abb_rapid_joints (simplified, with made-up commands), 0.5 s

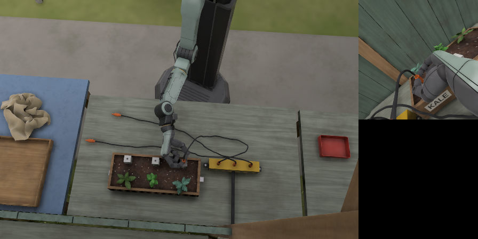R joints -9 6 94 55 -38 25, 661 260 129, 19 94 -27, 98 -21 -2, 1, tips 23 42 128, 25 69 131, 8 54 76, -14 51 68. Torso joints 663. Base. Camera 925 370 1457, -31 -16 -94, -46 89 0
MoveAbsJ [-8.7,5.5,93.8,55.1,-38.5,25.0], v10, fine, tool0;
g_MoveTo 0.7;
Set_thumb [23.3,41.5,128.1];
Set_index [24.8,69.0,131.1];
Set_middle [8.4,53.7,76.0];
Set_ring [-13.7,51.4,67.6];
Set_torso [662.8];
Set_base [0.0,0.0,0.0];

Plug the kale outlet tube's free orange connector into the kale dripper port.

MoveAbsJ [-8.6,5.1,92.2,56.6,-37.7,22.9], v20, fine, tool0;
g_MoveTo 0.0;
Set_thumb [27.1,66.6,113.4];
Set_index [30.1,43.9,112.1];
Set_middle [8.3,53.6,76.1];
Set_ring [-13.7,51.3,67.6];
Set_base [-0.1,0.0,0.0];
